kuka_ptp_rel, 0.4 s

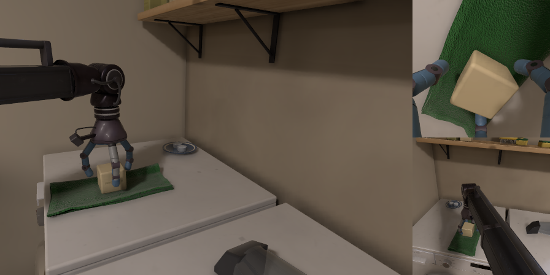R joints 62 193 193 0 -90 -61, 440 -729 53, 0 0 -100, 100 -2 0, 96, tips 0 -56 147, 49 28 147, -49 28 147. Torso joints 669. Camera -232 -607 362, 81 -50 -30, -51 -86 4

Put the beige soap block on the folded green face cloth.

GRIP(96.4)
SET_torso({t1 39.9})
